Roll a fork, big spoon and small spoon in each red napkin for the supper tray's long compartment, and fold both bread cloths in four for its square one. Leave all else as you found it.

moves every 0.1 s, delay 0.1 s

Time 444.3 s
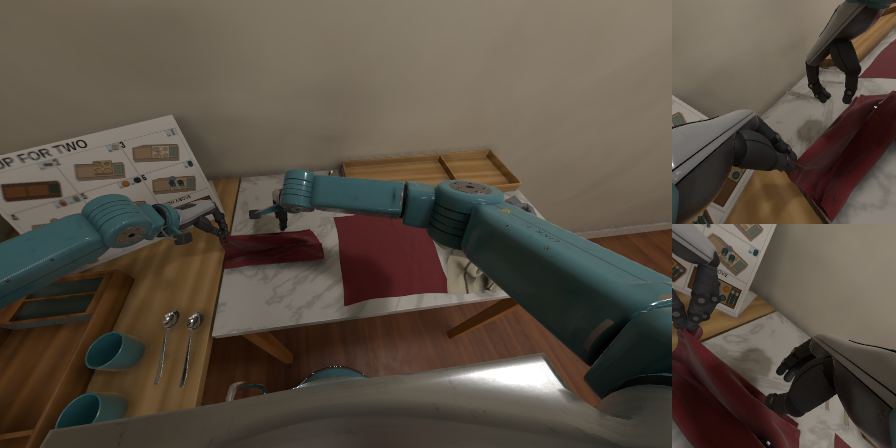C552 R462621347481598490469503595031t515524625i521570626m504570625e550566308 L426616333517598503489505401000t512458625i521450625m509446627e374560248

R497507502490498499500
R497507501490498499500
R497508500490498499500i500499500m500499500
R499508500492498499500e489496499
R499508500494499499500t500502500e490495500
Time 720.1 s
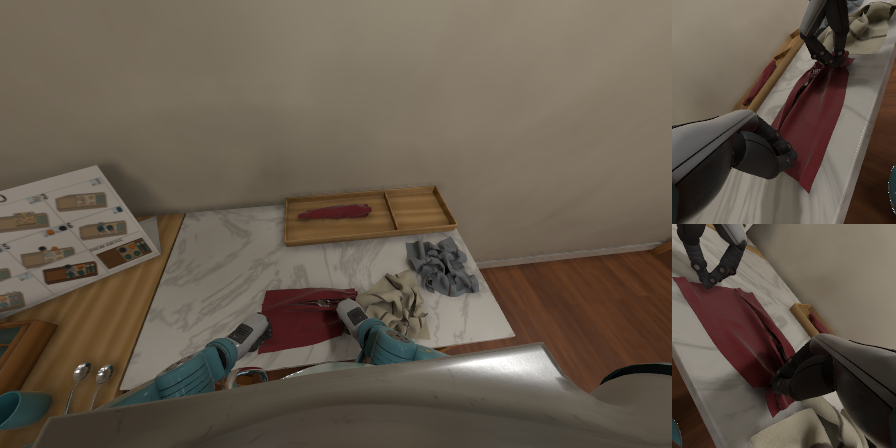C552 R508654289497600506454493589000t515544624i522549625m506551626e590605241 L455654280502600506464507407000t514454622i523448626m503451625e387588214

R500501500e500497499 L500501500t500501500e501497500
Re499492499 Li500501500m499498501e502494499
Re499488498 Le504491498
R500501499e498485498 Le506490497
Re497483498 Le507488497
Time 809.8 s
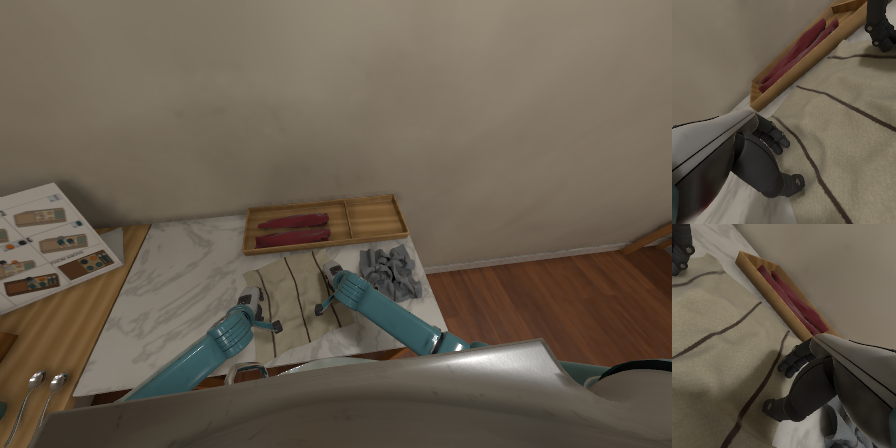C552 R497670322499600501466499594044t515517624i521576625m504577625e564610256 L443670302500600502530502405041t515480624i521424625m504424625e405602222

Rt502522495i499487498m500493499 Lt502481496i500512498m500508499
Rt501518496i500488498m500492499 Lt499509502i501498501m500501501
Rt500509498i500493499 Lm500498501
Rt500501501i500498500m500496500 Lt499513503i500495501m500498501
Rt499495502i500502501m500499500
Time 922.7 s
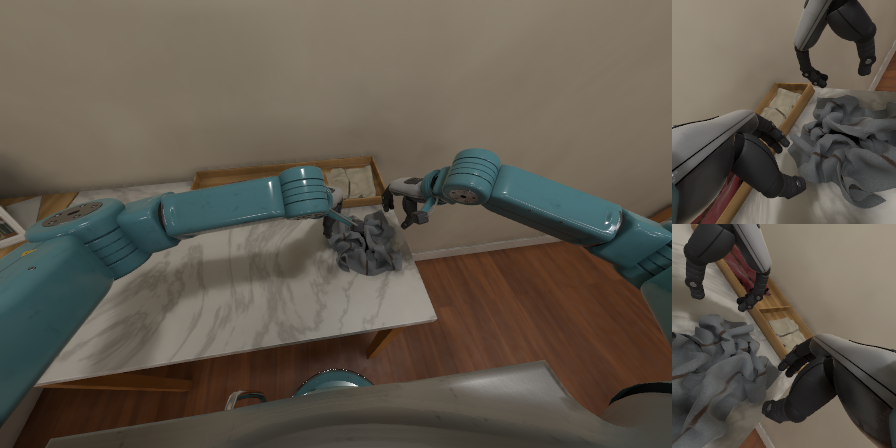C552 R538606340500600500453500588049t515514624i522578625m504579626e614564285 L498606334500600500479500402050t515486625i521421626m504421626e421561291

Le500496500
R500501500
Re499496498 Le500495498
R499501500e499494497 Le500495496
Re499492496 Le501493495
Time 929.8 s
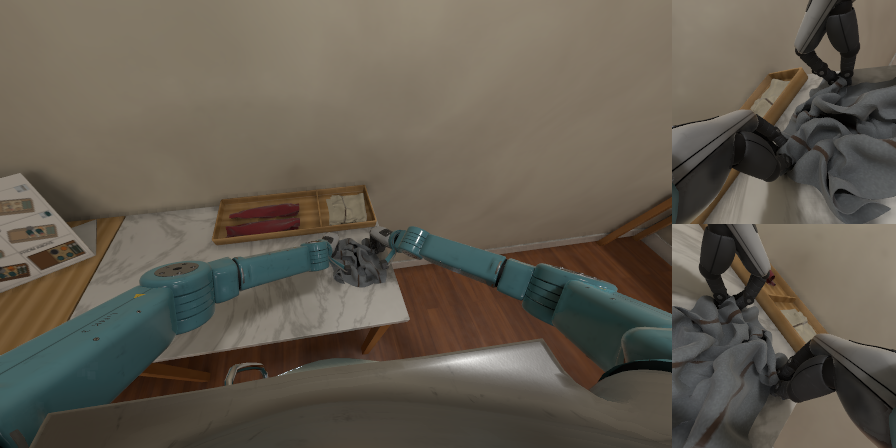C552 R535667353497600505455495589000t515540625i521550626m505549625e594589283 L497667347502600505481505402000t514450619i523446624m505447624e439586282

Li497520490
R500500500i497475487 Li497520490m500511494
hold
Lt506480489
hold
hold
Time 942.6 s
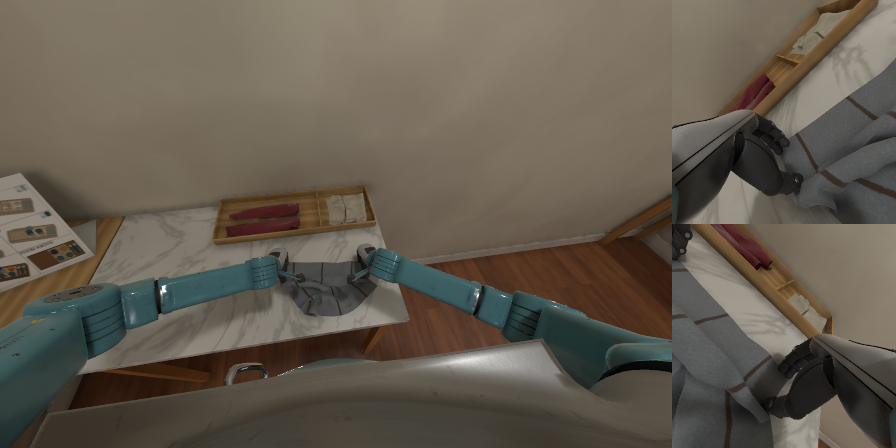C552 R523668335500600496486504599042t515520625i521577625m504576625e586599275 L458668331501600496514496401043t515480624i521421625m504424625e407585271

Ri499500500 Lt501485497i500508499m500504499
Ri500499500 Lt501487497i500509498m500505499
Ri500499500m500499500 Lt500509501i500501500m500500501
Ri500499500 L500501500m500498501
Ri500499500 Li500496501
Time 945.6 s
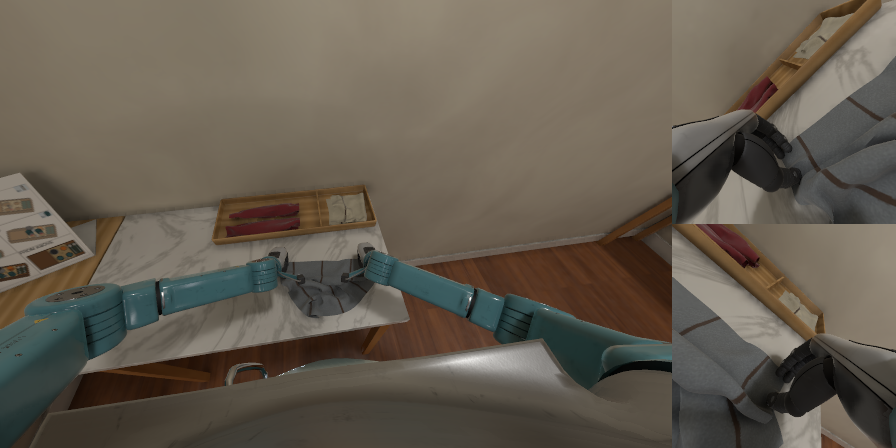C552 R522668337500600500496500600027t515526624i521567626m504567625e583600274 L457668333500600501514501401027t515474624i521433625m504432625e407585271

Rt501515496i500490497m500495498 Lt501483495i500511497m500506498
Rt502519495i500488497m500494498 L499502501t502480494i500512497m500507498
R500501501t502519494i500489497m500494498 L500501501t502483494i499511496m500506498
R500500501t502518493i499489496m500493498 L500500501t501488496i499508498m500505499
R500499502501500500500i499490496m500493498 L500500502501500500500t501489496i499508498m500505499
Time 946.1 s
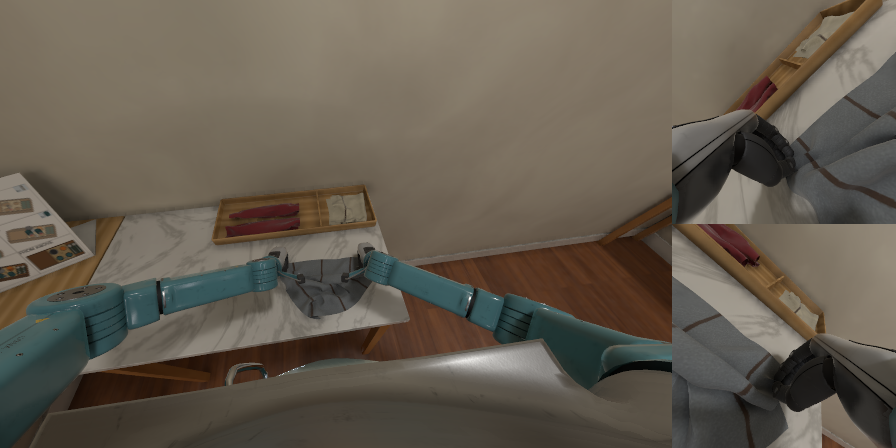C552 R522668337500600500496500600001t516543620i521556623m504561623e583600274 L457668333500600501514501401000t517455619i521444622m504439623e408585271

R500500503t502512495m500495499 Lm500504499
Rt502509496i500489496 L500500502t502490496i500510496m500504499
R500501502t503505499 L499500502t502492497i500509497
R500501502t503508497i499487495m500497500 L499500503t502491497i500510496m500503500
R500500502t502507498i499491497 Lt502492497
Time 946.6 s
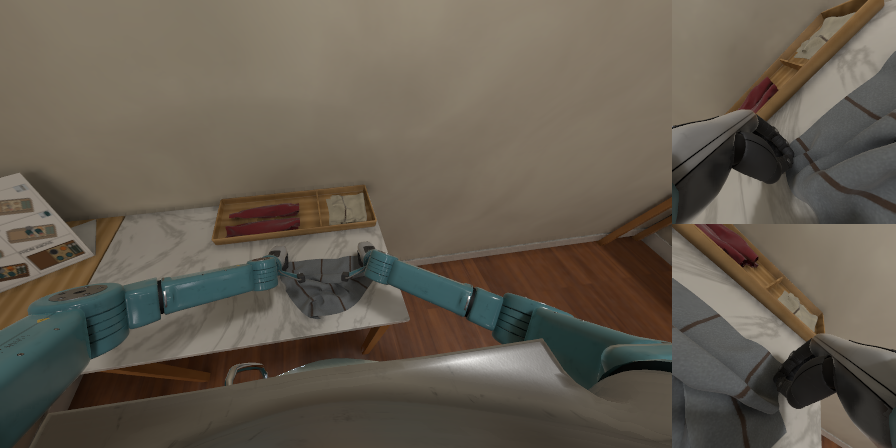C552 R522668338500600501496499600000t515550618i521553622m504556622e583600274 L457668334500600502514502401000t516452619i521444623m504445622e408586271

R500500502t503506498i499491497 L500500502t501493497i500509497
Rt503503500i500492498 L500500501501500500500t501495499i500508498
Rt503500501i500494498m500499500 Lt501498500i499506499m500500501
Rt502497502i500496499m500500501 Lt501500501i499504499m500499501
Rt502495502i500498499 Lt500501501i499503499m500499501
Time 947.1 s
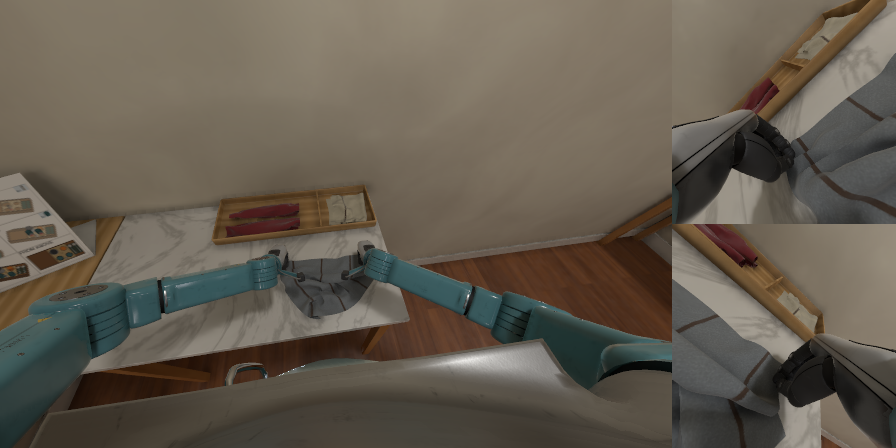C552 R522668339500600501496499600000t514548620i521553624m504555623e582600275 L457668335500600503514503401000t516454621i521445625m504446623e408586271

Rt502494503i500499500m500501501 L500501500t500502501i500502499m500499501
Rt502493503i499500500 Lt500503501i500501500m500498501
Rt501489504i500505501m500503501 Lt500504501i500500501
Ri500506501
Ri500507502 Lt500503501i500499500
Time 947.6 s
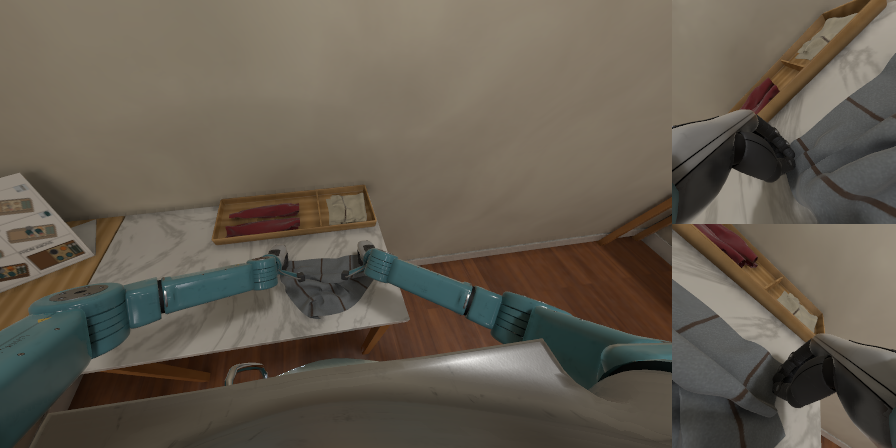C552 R522668339500600501496499600002t515540623i521555625m504557625e582600275 L457668335500600503514503401000t515458623i521446625m504444624e408586272

Rt500495501i500505501
Lt500503501
Rt501495501
hold
Ri500501500 Li500499500
R499500500t500496501 L500500499499500500500i500498501m500499501
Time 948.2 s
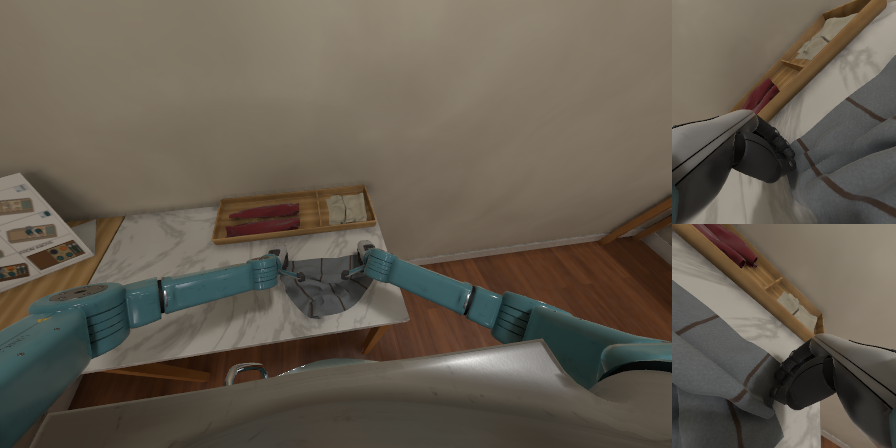C552 R522668339500600501496499600009t515536624i521561626m504558625e582600275 L457668335500600503514503401000t515459623i521445625m504444624e408586272

R498499500t500496501m500501500 L500498499t500506502i500497501m500498501
R496497500499500500500i500499500 L500496500499500500500t500506502i500497501m500497501
R495495501t500497501i500499500m500502500 L499495501498500500500t500505501
R496495502499500500500t500499500 L499495500t500504500i500497500m500497500
R498496502i500501500m500503501 L500495500498500500500t500501500i500499500m500499500
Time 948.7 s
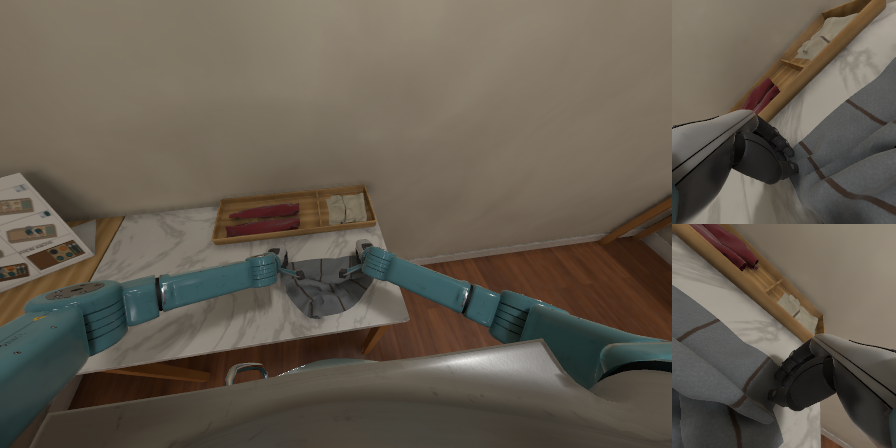C552 R521666340500600500496500600014t515531625i521560626m504560625e581600276 L457666335500600500514500401010t515465625i521441626m504441626e407584272

R499498502499500500500t500500499i500502500m500503500 L500497499498500499500t500505500i500496500m500496500
R499499501499500500500m500502500 L500498499498500499500t500501500i500499500m500499500
R499499501499500500500t500497500i500504500m500503500 L500499498498500500500t500506500i500494500m500494500
R499499501498500500500t500498500i500502500m500502500 L500499498498500500500t500501500i500499500m500499500
Rt500495500i500505500m500505500 L501499498498500500500t500506500i500494500m500494500
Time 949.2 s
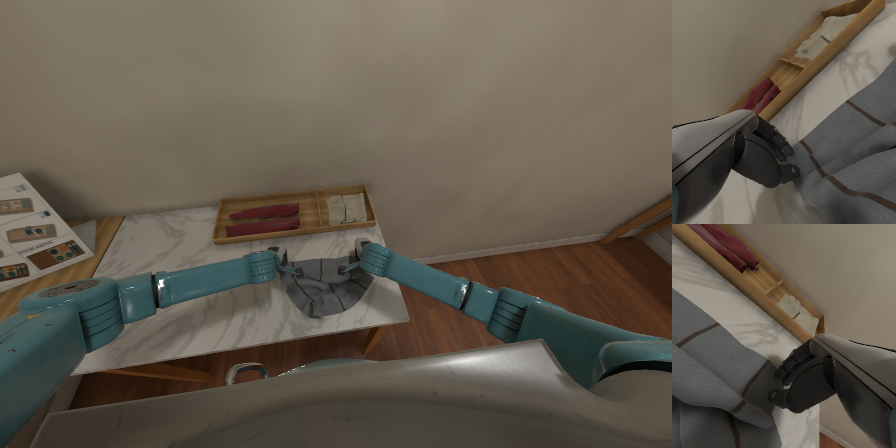C552 R520666340500600498496502600018t515530624i521563625m504563625e581600277 L457665334500600497514497401018t515470625i521437626m504436626e407583272

R500500501499500499500t500499500i500501500m500502500 L501499499498500500500t500501500i500499500m500499500
R500499501499500499500t500495500i500505500m500505500 L501499499498500500500t500506500i500494500m500494500
R499499501t500499500i500502500m500501500 L500499498498500499500t500501500i500499500m500499500
R499499501499500500500t500494500i500506500m500506500 L500499498498500499500t500506500i500494500m500495500
R500499501498500500500t500499500i500501500m500501500 L500499499t500501500i500499500m500500499
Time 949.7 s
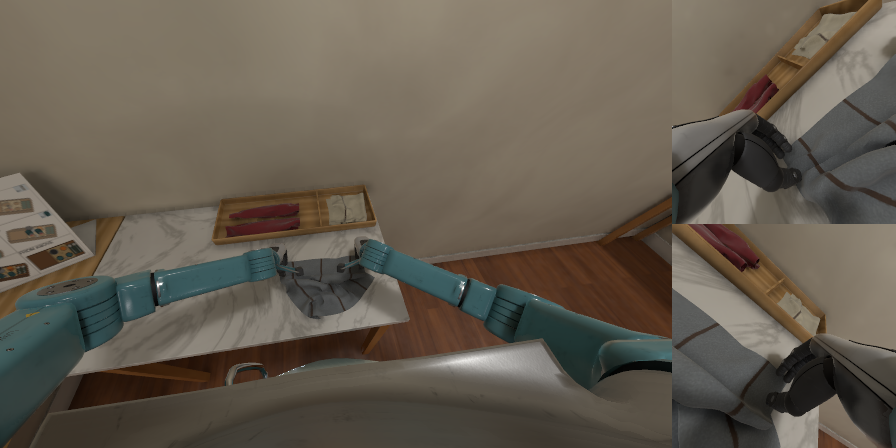C552 R520665340501600496496504600028t515525624i521569626m504569625e580599278 L457665333501600493514493401028t515475625i521431626m504431626e406583273

R500501501499500500500t500495500i500504500m500505500 L500501499t500506500i500494500m500495500
R500502501501500500500t500498500i500501500m500501500 L501503499502500500500t501506500i500495500m500494500
R500504499502500500500t500497500i500503500m500503500 L500505498504500501500
R500505499502500501500t500498500 L501506498504500501500t501500500i500501500m501500500
R500505499 L501506499t500502500i500499500m500499500
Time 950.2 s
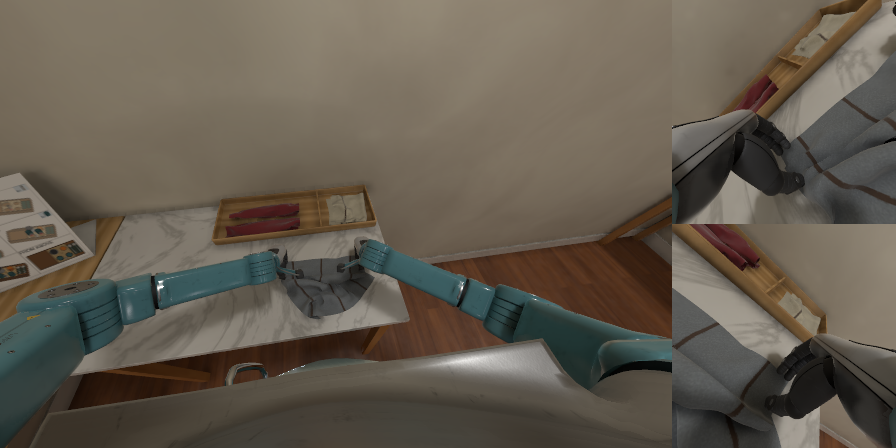C552 R520666341500600496496504600036t515521624i521572626m504573625e580599278 L457666332501600496514496401042t515481625i521425626m504425625e406584272

R500504500499500500500 L500505500m500499500
R500503501497500499500 L499504500
R499502501t500498500i500502500m500501500 L499503500
R500502501i500503500m500502500 Lt500502500i500497500m500498500
R500502502 L499502501t500501500
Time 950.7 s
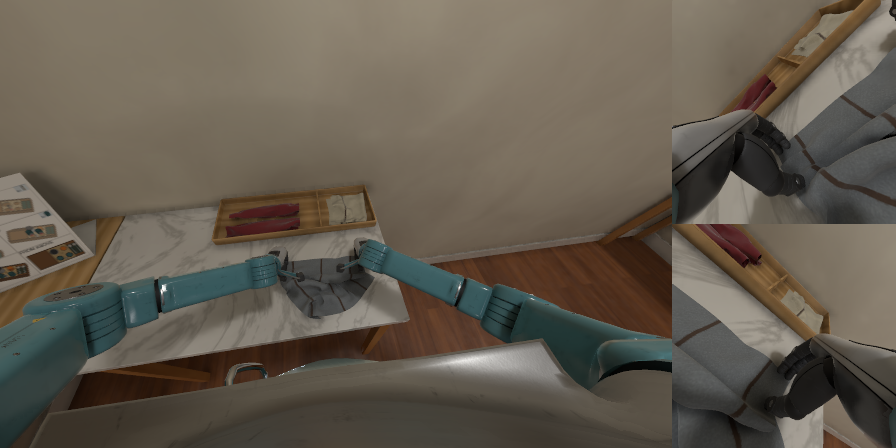C552 R520668341500600495496505600039t515519624i521573625m504574625e579600278 L457668333501600497514497401044t515483625i521425626m504424625e407585272

Rt500497500i500506500m501504500 L499502502t500503500i500494500m500496500
R500502502t501498500i500505500 L499502502m500496500
R500502503t501495500i500508500m501506500 Li500495500
R500502503500500500500i500507500m500506500
Rt500497500i500506500
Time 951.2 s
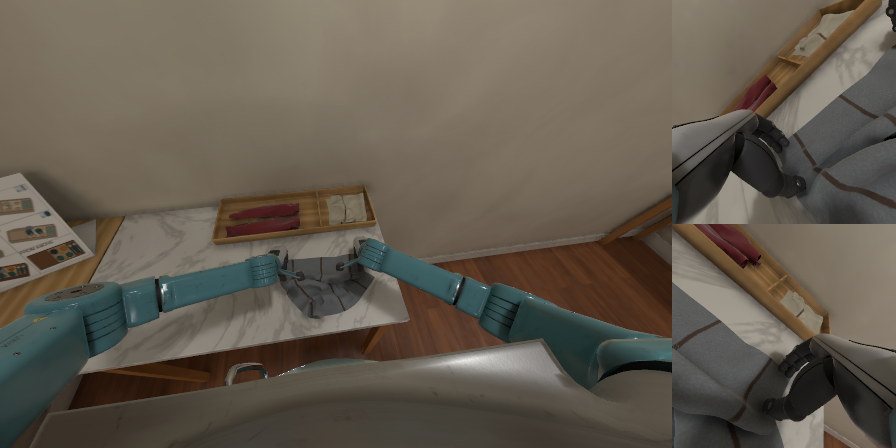C552 R519668342500600495496505600048t515516624i521579625m505579625e578599279 L457668333501600498514497401051t515485625i521420625m504420625e407585272

Ri500504500
R500502499502500500500 L500502500501500500500
R500503499504500500500 L500503499502500500500i501499500
Rt500504500i500499501
R501502500501500500500t500510499i500494500m500498500 Lt500498500i500501500m500501500
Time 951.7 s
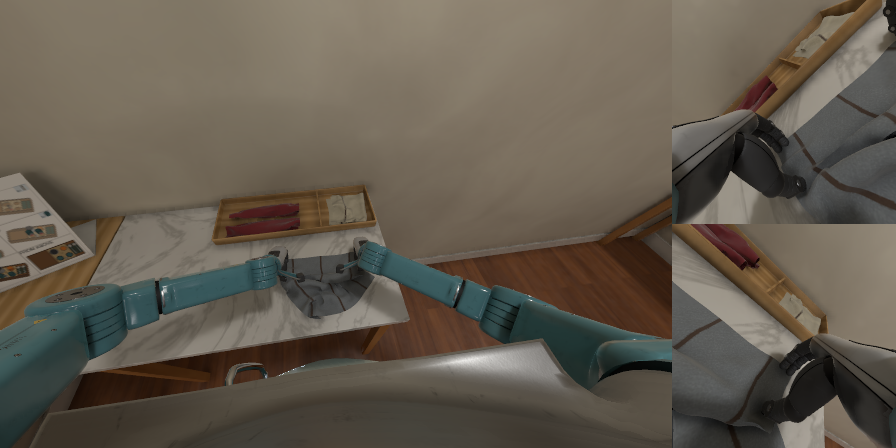C552 R519668342500600499496501600054t515514624i521583625m504582625e578600278 L457668333500600500514500401051t515486625i521419625m504420625e407586271

Rt501520497i500486499m500494499 L499502501t500495499i500503500
R501502501t502531492i500479496m500489498 Lt501485497i499509499m500505499
R500502501i500483497m500489498 L499502501t502475495i499516498m500508499
Rt501512496i500491498m500492499 Lt502475494i499518497m500510498
R500500501t500497502i500500501m500498501 Lt501485496i500512498m500508499
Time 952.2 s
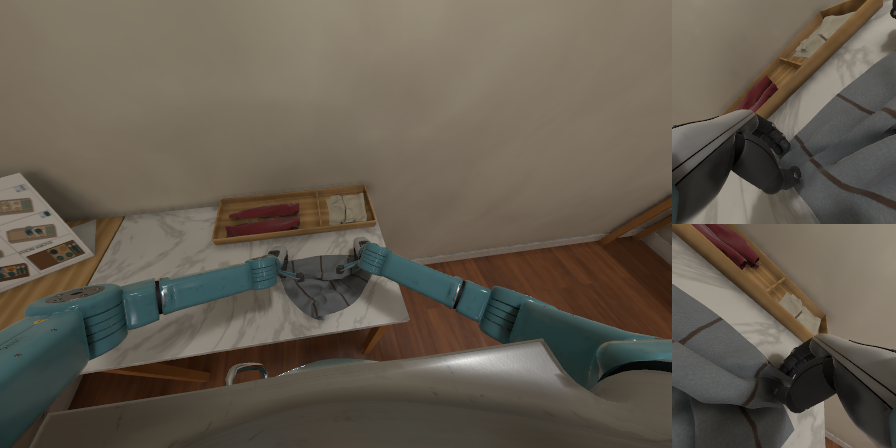C552 R519668342500600499496501600007t517544618i521562622m504571623e578600277 L457668334500600500514500401024t516467621i520430624m504426624e407586271

R500500502t499483506i500509503m500503502 L500501501t500498500i500504500m500505500
Rt498476506i500513503m500506502 Lt498524505i501487502m500494502
Rt499484504i500507502m500501502 Lt498520506i501490503m500495503
R501501501t499487502i500508501m500503501 L500501501t499517503i501489502m500493502
R501502501t500491501i500505500 L499502502i500493501m500495502
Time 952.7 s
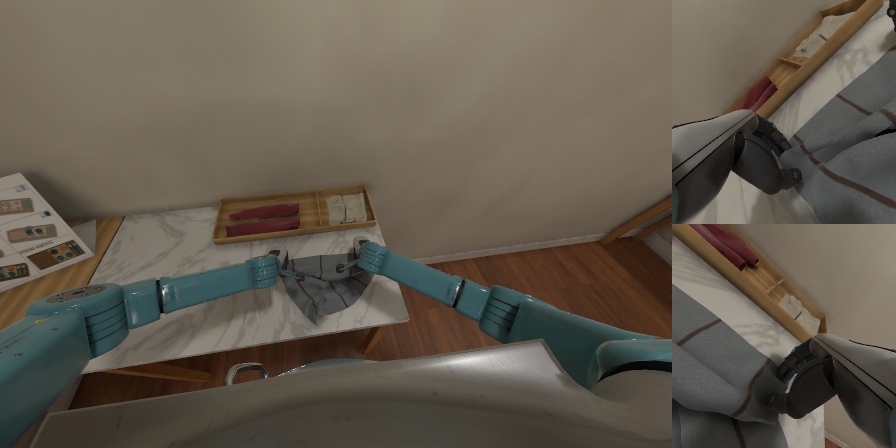C552 R519668343500600499496501600034t515524624i521572626m504573625e578600278 L457668334501600500514500401034t515477624i521429625m504428625e408586271

Rt500492501i500503500m499503500 Li500494501
R500502500t500496500i500498500m499500500 Lt500499500i500497501m500498501
R500502501t500499500i500499500 L499502501
Rt501509499i500496499m500497499 Lt500492499i500505499m500503499
R500502501t501517497i500492498m501495498 L499503501t501485497i500509498m500505498
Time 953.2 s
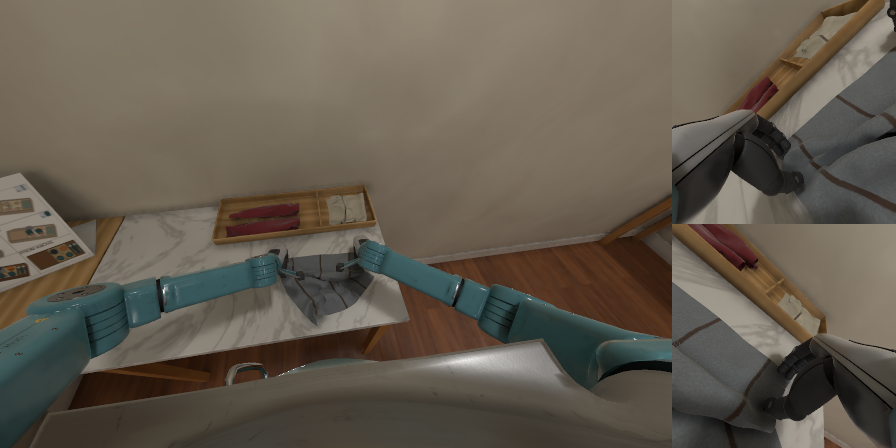C552 R519668344500600499496501600041t515518624i521574625m504574625e578600278 L457668335501600500514500401038t515479624i521426626m504426626e408585272

Rt502524494i500488497m501493498 Lt501481496i500513497m500507498
R501502502t502527491i500484496m501491498 L500502500t502479494i500514497m500508498e502498503
R500501502t501516495i500490498m500493499 L500501501t501488497i500509498m500506499
Rt500503500i500497500m500496500 Lt499516504i500492502m500497502
Rt499494503i500501501m500499501 Lt498522505i500488503
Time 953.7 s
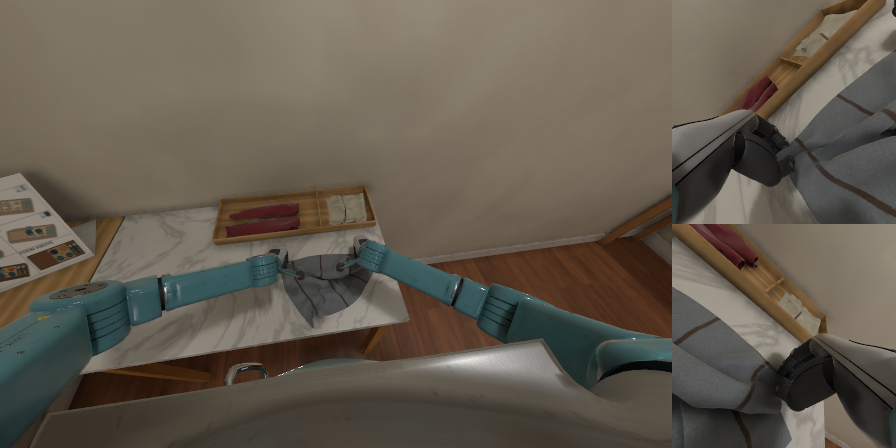C552 R519669344500600499496501600001t517546618i521559622m505563623e577600278 L457669335501600499514499401003t517456619i521441622m504436623e408585272

Rt499493504i500502501 Li500488503m500493503
Rt499491504i500504502m500501501 Lt499508501i500492502m500495502
Li500494501
Rt500495502m500500501 Lt500500501m500497501
L500500500500500500500
